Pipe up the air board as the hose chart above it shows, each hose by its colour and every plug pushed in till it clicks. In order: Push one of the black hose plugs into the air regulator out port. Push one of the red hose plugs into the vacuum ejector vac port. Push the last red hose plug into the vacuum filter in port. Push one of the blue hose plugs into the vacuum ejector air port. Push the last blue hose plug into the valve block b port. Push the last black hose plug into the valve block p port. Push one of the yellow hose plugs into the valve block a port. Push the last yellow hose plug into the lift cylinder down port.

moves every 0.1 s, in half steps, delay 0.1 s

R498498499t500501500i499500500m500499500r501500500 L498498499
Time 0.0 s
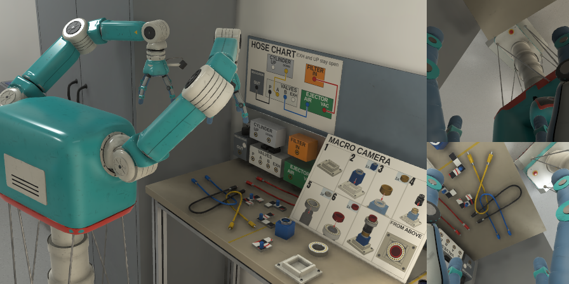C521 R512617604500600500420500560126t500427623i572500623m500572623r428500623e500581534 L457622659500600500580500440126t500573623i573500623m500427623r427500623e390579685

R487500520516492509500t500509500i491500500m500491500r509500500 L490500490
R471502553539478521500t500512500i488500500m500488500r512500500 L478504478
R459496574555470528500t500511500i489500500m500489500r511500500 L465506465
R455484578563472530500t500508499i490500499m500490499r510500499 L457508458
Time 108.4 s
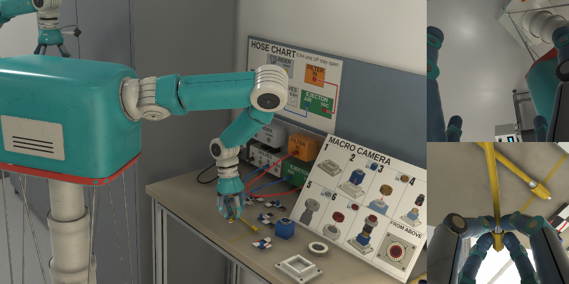C521 R523695593516597481538476411014t500489621i511500622m500516622r486500622e539587566 L370602667500600500595500469126t500573623i573500623m500427623r427500623e307567696

R485442526501524507500
R483428532501532510500
R480418537501536510500
R479414539502536508500
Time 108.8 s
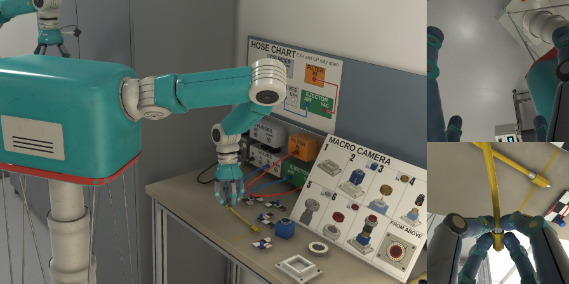C521 R520684598508598480523478405014t500489621i511500622m500516622r486500622e537581562 L370602667500600500595500469126t500573623i573500623m500427623r427500623e307567696

R478414540501536510500
R478414540503538511500
R479414541503538511500
R478414540501536510500
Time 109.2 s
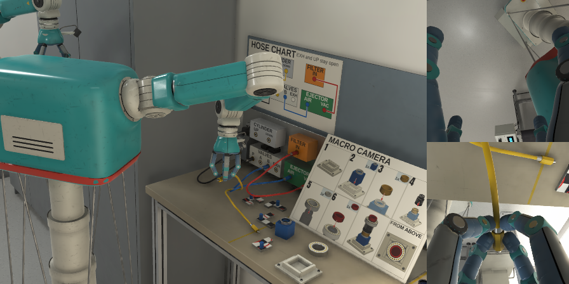C521 R515666607495598482498482402014t500489621i511500622m500516622r486500622e533575558 L370602667500600500595500469126t500573623i573500623m500427623r427500623e307567696

R479414541501538510500
R482416545504540509500
R490426556507540508500
R499436568511542506500
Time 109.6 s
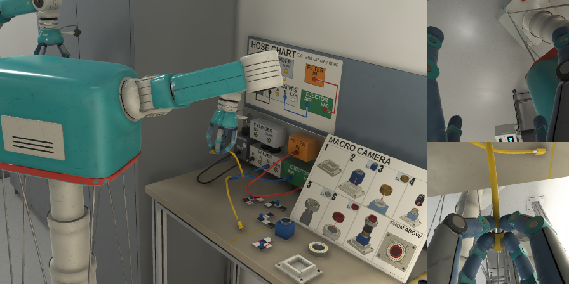C521 R510648617484598487472483406013t500489621i511500622m500516622r486500622e532573556 L370602667500600500595500469126t500573623i573500623m500427623r427500623e307567696

R514456578512542502500
R525474587515540497500
R531488588515538494500
R537496587516536493500
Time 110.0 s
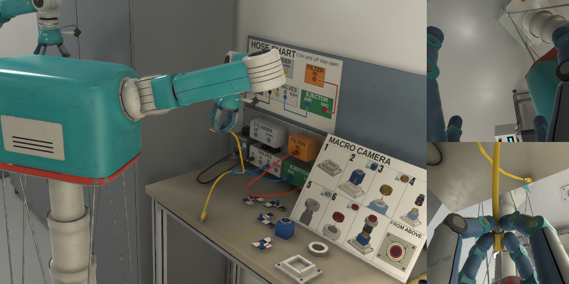C521 R512638634480598502444490418013t500489621i511500622m500516622r486500622e535574562 L370602667500600500595500469126t500573623i573500623m500427623r427500623e307567696

R537498587517536494500
R536498588518536492500e511506550
R536496588518536492500e509504550
R535492586517538494500
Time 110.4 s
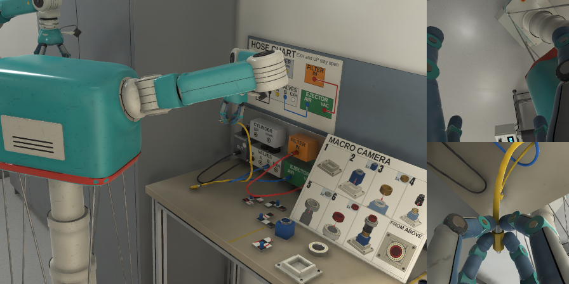C521 R520637653487598518424501435013t500489621i511500622m500516622r486500622e538577573 L370601667500600500595500469126t500573623i573500623m500427623r427500623e307567696

R526480569515544494500
R513464551512548495500
R493446517509550500500
R475432486506552506500
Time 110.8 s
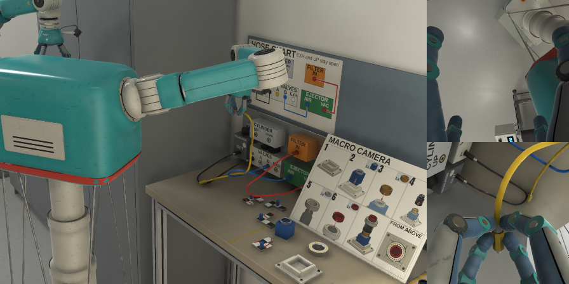C521 R526634669498595530408510463013t500489621i511500622m500516622r486500622e539577582 L370602667500600500595500469126t500573623i573500623m500427623r427500623e307567696

R467422465503552506500
R462420456500550509500
R461420455500548509500
R459422454501548510500
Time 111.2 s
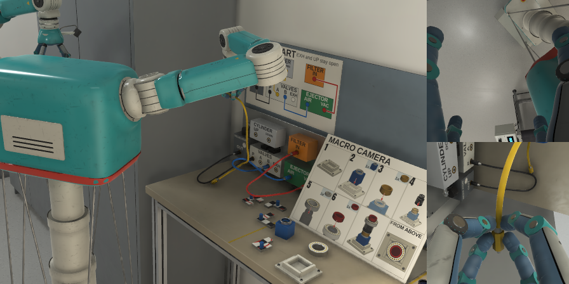C521 R520618664505595532400505500013t500489621i511500622m500516622r486500622e537573578 L370602667500600500595500469126t500573623i573500623m500427623r427500623e307567696

R459422454503548511500
R459420454503546511500
R456420455504546509500
R458422456505548507500
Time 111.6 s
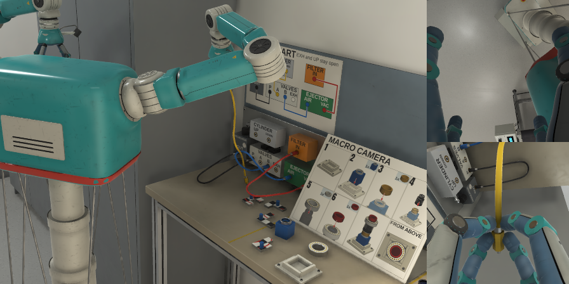C521 R511602654508595532406497534013t500489621i511500622m500516622r486500622e536570574 L370602667500600500595500469126t500573623i573500623m500427623r427500623e307567696

R459422459505546507500
R462428461505542507500e491474511
R469442469505534507500
R479458477503524506500
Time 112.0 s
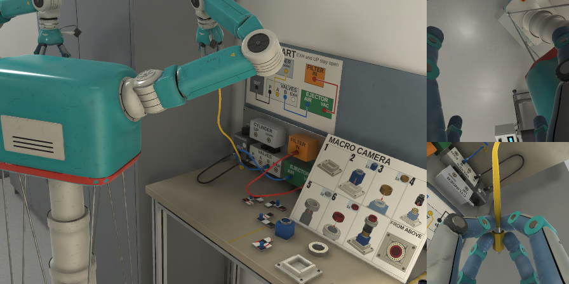C521 R502586645513594532423490563013t500489621i511500622m500516622r486500622e534565575 L370602667500600500595500469126t500573623i573500623m500427623r427500623e307567696

R489478487501512503500
hold
hold
hold
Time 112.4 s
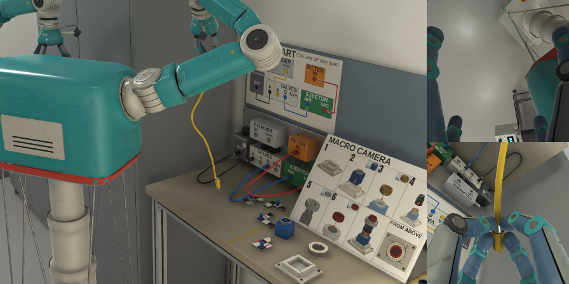C521 R499580642514594532431487571013t500489621i511500622m500516622r486500622e533563576 L370602667500600500595500469126t500573623i573500623m500427623r427500623e307567696

hold
hold
hold
hold
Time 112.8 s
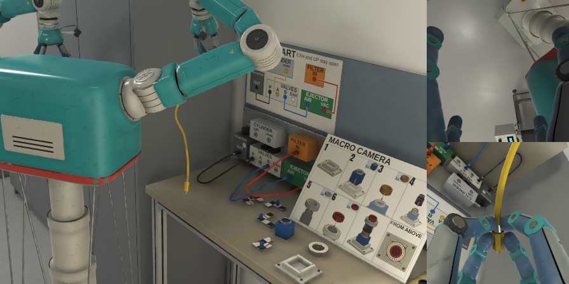C521 R499580642514594532430487571013t500489621i511500622m500516622r486500622e533563577 L370602667500600500595500469126t500573623i573500623m500427623r427500623e307567696

hold
hold
hold
hold
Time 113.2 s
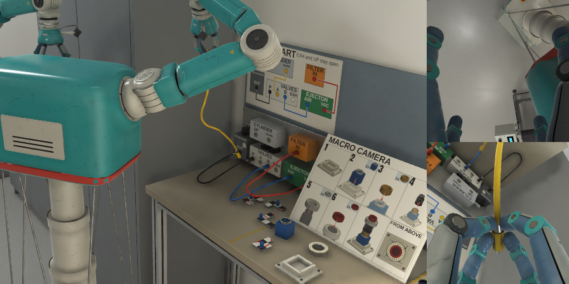C521 R499580642514594532430487571013t500489621i511500622m500516622r486500622e533563577 L370602667500600500595500469126t500573623i573500623m500427623r427500623e307567696

hold
hold
hold
hold
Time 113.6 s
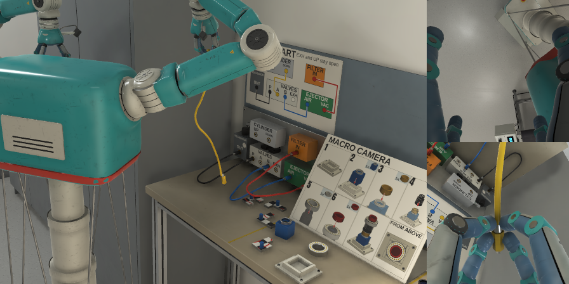C521 R499580642514594532430487571013t500489621i511500622m500516622r486500622e533563577 L370602667500600500595500469126t500573623i573500623m500427623r427500623e307567696

hold
hold
hold
hold
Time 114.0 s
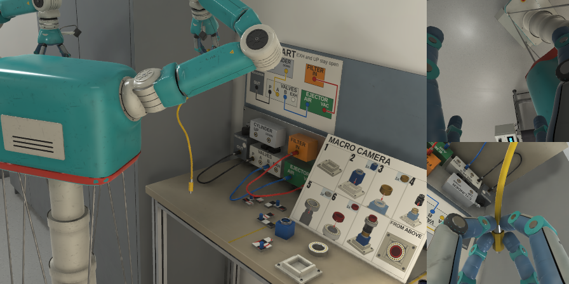C521 R499580642514594532430487571013t500489621i511500622m500516622r486500622e533563576 L370602667500600500595500469126t500573623i573500623m500427623r427500623e307567696

hold
hold
hold
hold
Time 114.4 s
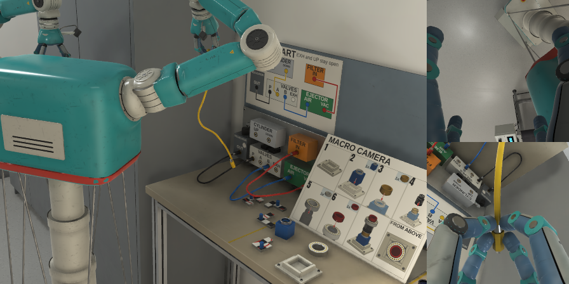C521 R499580642514594532430487571013t500489621i511500622m500516622r486500622e533563576 L370602667500600500595500469126t500573623i573500623m500427623r427500623e307567696

hold
hold
hold
hold
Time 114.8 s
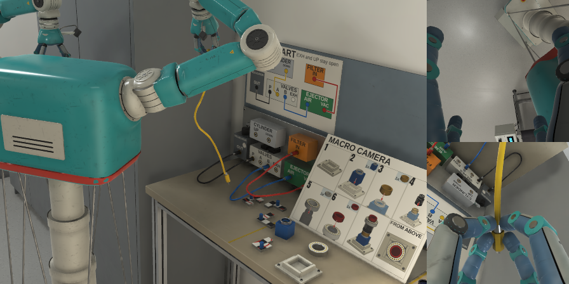C521 R499580642514594532430487571013t500489621i511500622m500516622r486500622e533563576 L370602667500600500595500469126t500573623i573500623m500427623r427500623e307567696

hold
hold
hold
hold
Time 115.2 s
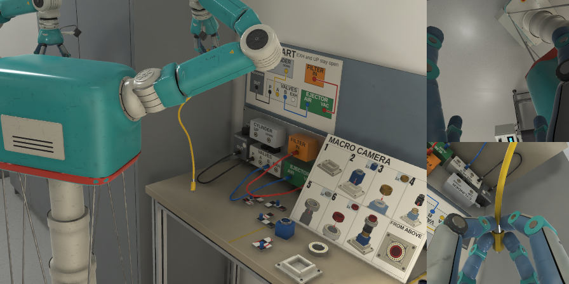C521 R499580642514594532430487571013t500489621i511500622m500516622r486500622e533563576 L370602667500600500595500469126t500573623i573500623m500427623r427500623e307567696

hold
hold
hold
hold
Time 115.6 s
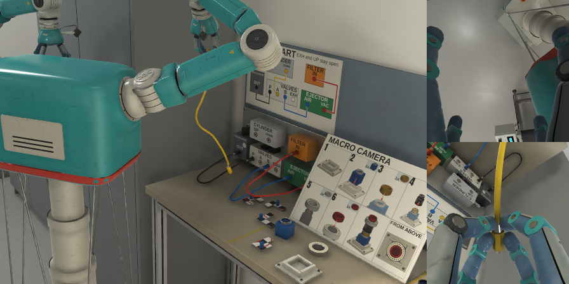C521 R499580642514594532430487571013t500489621i511500622m500516622r486500622e533563576 L370602667500600500595500469126t500573623i573500623m500427623r427500623e307567696

hold
hold
hold
hold
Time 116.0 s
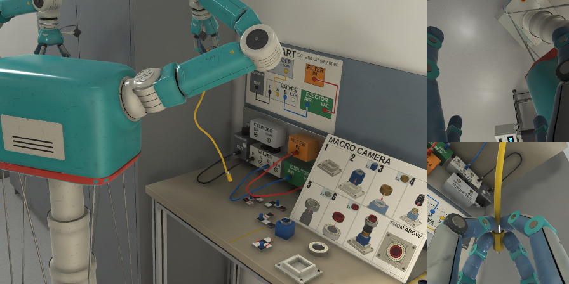C521 R499580642514594532430487571013t500489621i511500622m500516622r486500622e533563576 L370602667500600500595500469126t500573623i573500623m500427623r427500623e307567696

hold
hold
hold
hold
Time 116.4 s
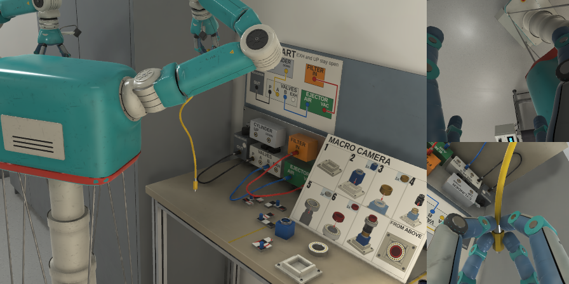C521 R499580642514594532430487571013t500489621i511500622m500516622r486500622e533563576 L370602667500600500595500469126t500573623i573500623m500427623r427500623e307567696

hold
hold
hold
hold
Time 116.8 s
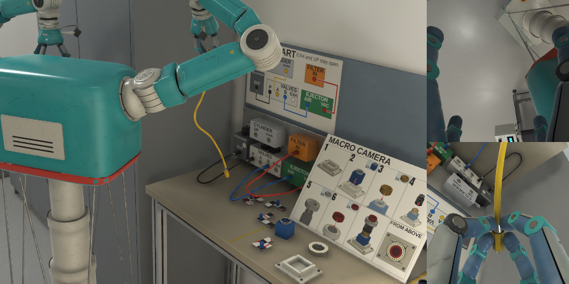C521 R499580642514594532430487571013t500489621i511500622m500516622r486500622e533563576 L370602667500600500595500469126t500573623i573500623m500427623r427500623e307567696

hold
hold
hold
hold
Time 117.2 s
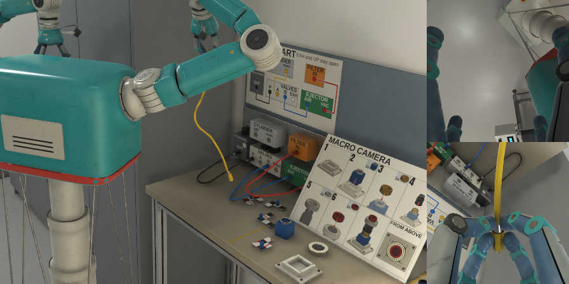C521 R499580642514594532430487571013t500489621i511500622m500516622r486500622e533563576 L370602667500600500595500469126t500573623i573500623m500427623r427500623e307567696

hold
hold
hold
hold
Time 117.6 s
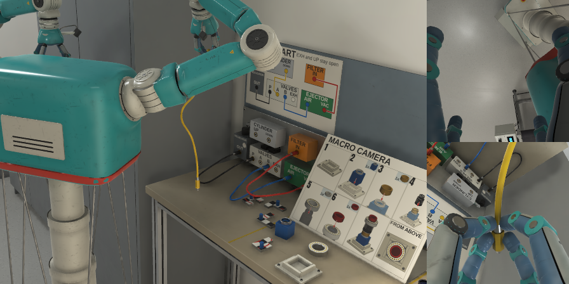C521 R499580642514594532430487571013t500489621i511500622m500516622r486500622e533563576 L370602667500600500595500469126t500573623i573500623m500427623r427500623e307567696

hold
hold
R508512490494508503500
R515528481488516505500
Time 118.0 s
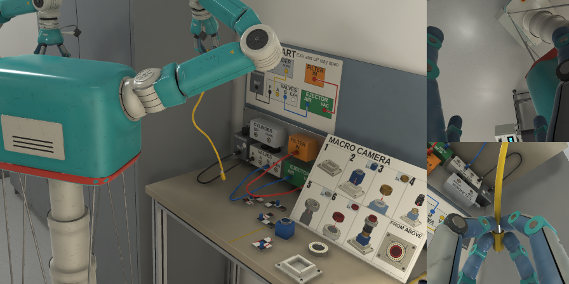C521 R499580642514594532430487571013t500489621i511500623m500516622r486500622e533563576 L370602667500600500595500469126t500573623i573500623m500427623r427500623e307567696

R526548469483524506500
R534562459480530507500
R539570455476534510500
R539574455475536509500
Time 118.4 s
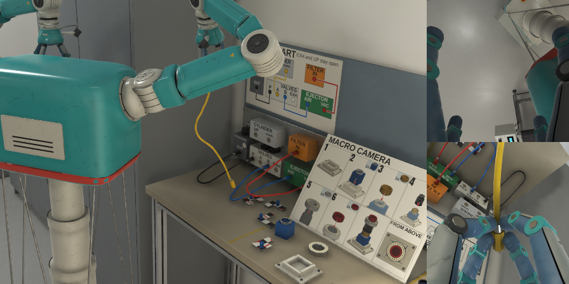C521 R505591636513597518444493582013t500489621i511500623m500516622r486500622e534566571 L370602667500600500595500469126t500573623i573500623m500427623r427500623e307567696

R537582466475534509500
R530586482479532509500
R520586509485528506500
R510582535490522501500
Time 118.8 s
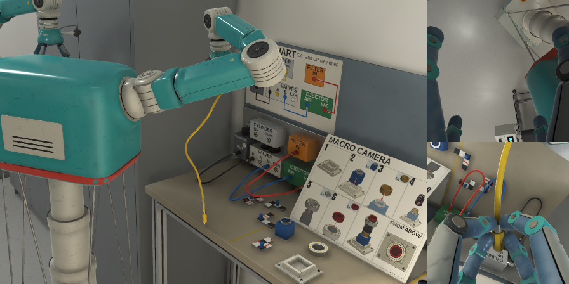C521 R512609629508600497467505594013t500489621i511500623m500516622r486500622e534571565 L370602667500600500595500469126t500573623i573500623m500427623r427500623e307567696

R501576556496514500500
R495570568501508498500
R493568571504508497500e510510577
R491566570504508497500
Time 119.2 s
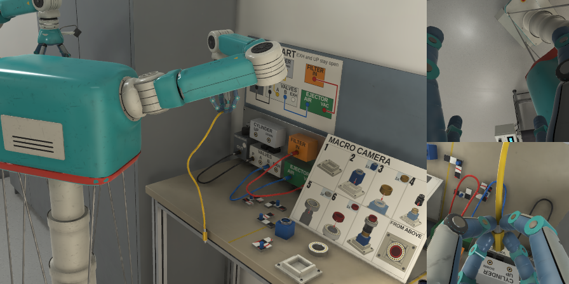C521 R514626640507599492478510597013t500489621i511500623m500516622r486500622e537573577 L370602667500600500595500469126t500573623i573500623m500427623r427500623e307567696

R491564570504506497500
R491566570504506497500
R494568570504508497500
R496570569504508497500
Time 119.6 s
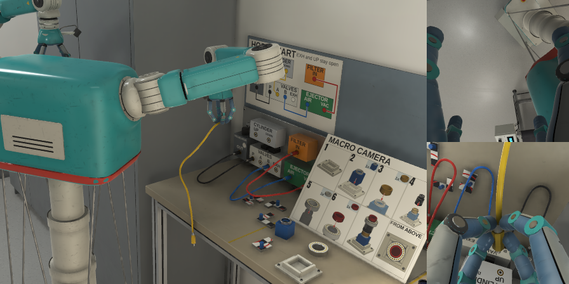C521 R512641655509599493484508598013t500489621i511500623m500516622r486500622e538577595 L370602667500600500595500469126t500573623i573500623m500427623r427500623e307567696

R505572562504510497500
R516574554505512498500e491532550
R532576545506514501500
R544576536508514502500
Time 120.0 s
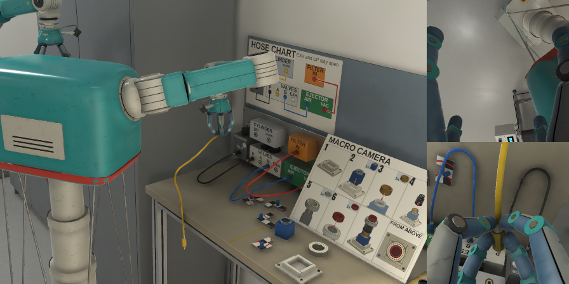C521 R513658669510599494492507599013t500489621i511500623m500516622r486500622e537585609 L370602667500600500595500469126t500573623i573500623m500427623r427500623e307567696

R552576526509516505500
R556576522509516505500
R557574520509516505500
R556572519507516504500
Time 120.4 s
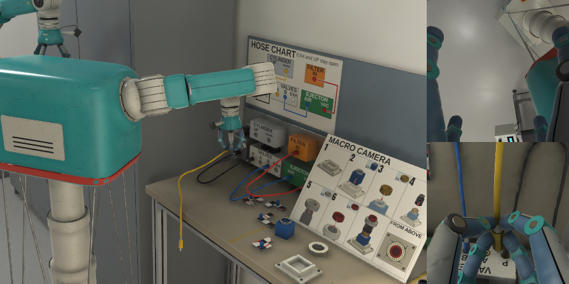C521 R525675676507600498504501600013t500489621i511500623m500516622r486500622e536594612 L370602667500600500595500469126t500573623i573500623m500427623r427500623e307567696

R552562517507514504500
R545550518506510501500
R538534519504506500500
R529520518
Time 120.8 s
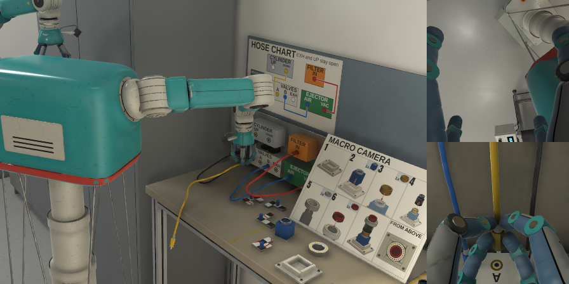C521 R536689680504600502514497599013t500489621i511500623m500516622r486500622e536604614 L370602667500600500595500469126t500573623i573500623m500427623r427500623e307568696

R516506513
R508500507
hold
hold
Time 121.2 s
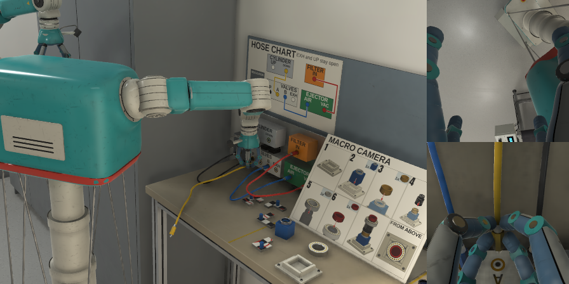C521 R540692684504600503515496599013t500489621i511500623m500516622r486500622e534607617 L370602667500600500595500469126t500573623i573500623m500427623r427500623e307568696

hold
hold
R501496498
R501494498
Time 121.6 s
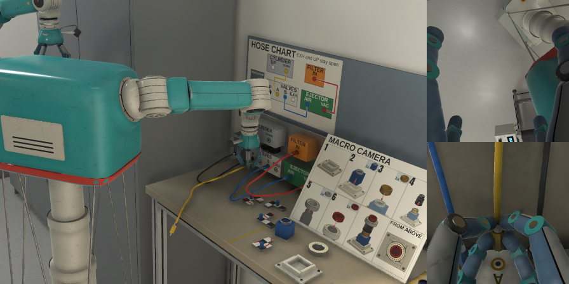C521 R541692684504600503515496599013t500489621i511500623m500516622r486500622e534607617 L370602667500600500595500469126t500573623i573500623m500427623r427500623e307568696

hold
hold
hold
R507500504502500496500
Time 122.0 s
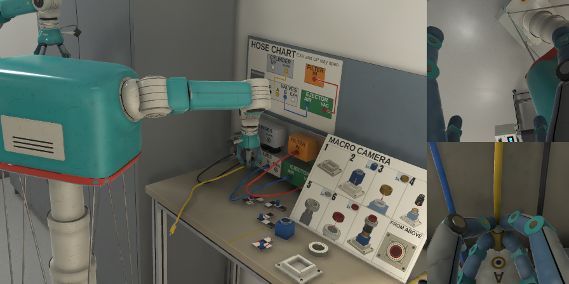C521 R541692684504600503515496599013t500489621i511500623m500516622r486500622e534607617 L370602667500600500595500469126t500573623i573500623m500427623r427500623e307568696

R515502510506500494500
R515502510506500494500
R513500509
R512498507502500496500
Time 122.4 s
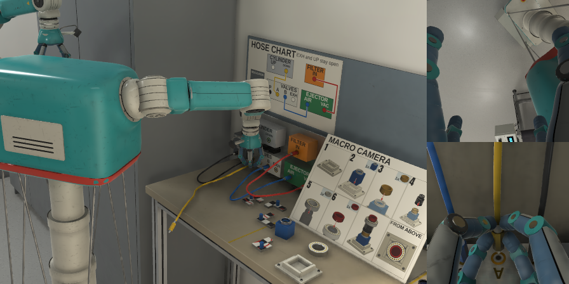C521 R543692685508600506514493599013t500489621i511500623m500516622r486500622e534607617 L370602667500600500595500469126t500573623i573500623m500427623r427500623e307568696

R510498508
R508496507505500496500e498492504
R508496507507500492500
R510494508511500488500
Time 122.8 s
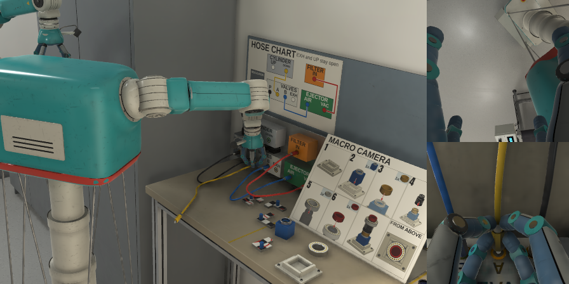C521 R545692687510599507514491599013t500489621i511500623m500515622r486500622e533607619 L370602667500600500595500469126t500573623i573500623m500427623r427500623e307567696

R513494509514500483500
R517492511514500483500
R518490512513500484500
R521488516510500490500
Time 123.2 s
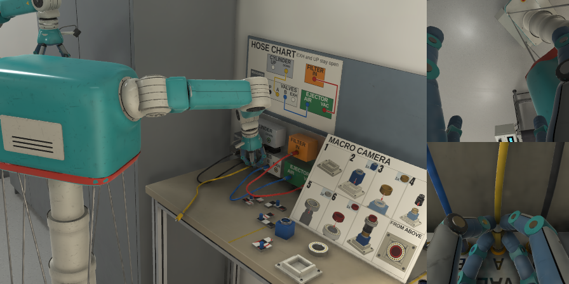C521 R546693688519597514513483598013t500489621i511500623m500515622r486500622e534606617 L370602667500600500595500469126t500573623i573500623m500427623r427500623e307567696

R524488518
hold
hold
R513492509
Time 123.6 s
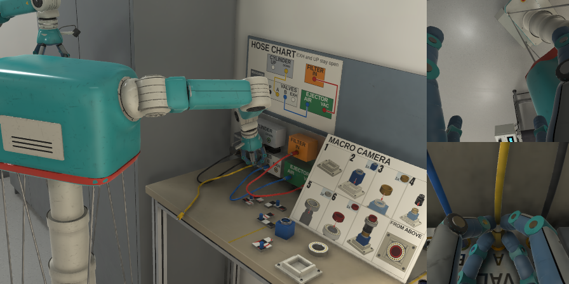C521 R547692688523596517512480597013t500489621i511500623m500515622r486500622e534606617 L370601667500600500595500469126t500573623i573500623m500427623r427500623e307567696

R507492504
R500494500
R497494496
R496494495
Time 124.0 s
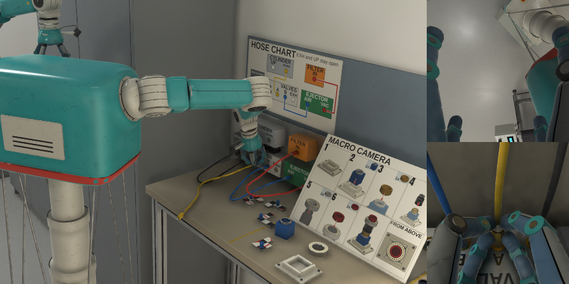C521 R547692688523596518512479597013t500489621i511500623m500515623r486500623e535605616 L370602667500600500595500469126t500573623i573500623m500427623r427500623e307567696

hold
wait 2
Rt500504498i489500494m500488494r512500494
Rt500496500i501500498m500498498r501500498
Rt500490502i510500500m500506500r494500500
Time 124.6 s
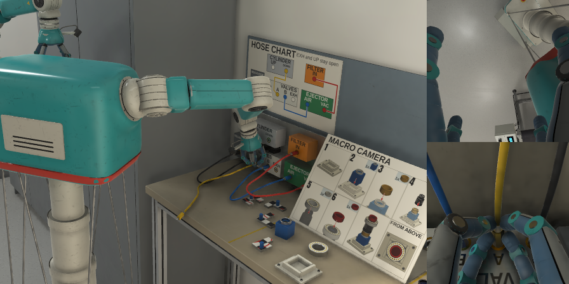C521 R547692688524595518512478597013t500489621i511500623m500515623r486500623e535605615 L371602667500600500595500469126t500573623i573500623m500427623r427500623e307567696

Rt500489502i511500500m500507500r492500500
Rt500491502i511500501m500507501r492500501
Rt500496501i505500501m500504501r495500501
R500498500t500499500r499500500
